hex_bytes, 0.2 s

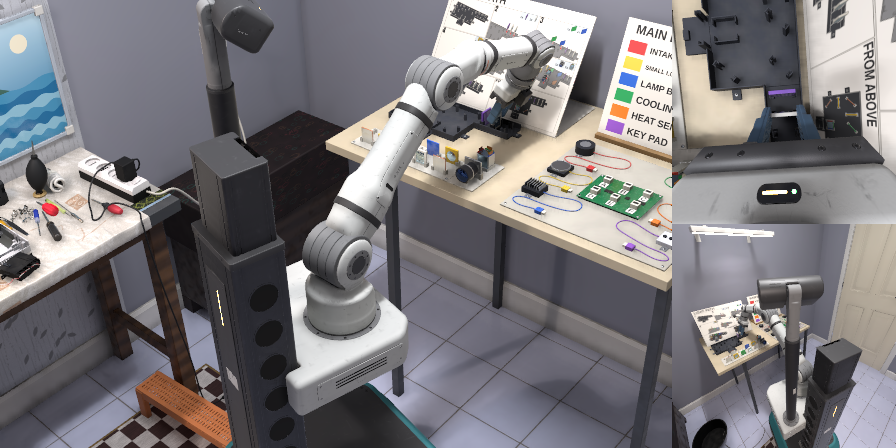R 330 1126 2048, -32 90 29, 68 0 73, 35. Base. Camera 1968, -4 57 82, 100 7 0

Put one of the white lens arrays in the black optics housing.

8057FA8028017FF7F78B2800800800
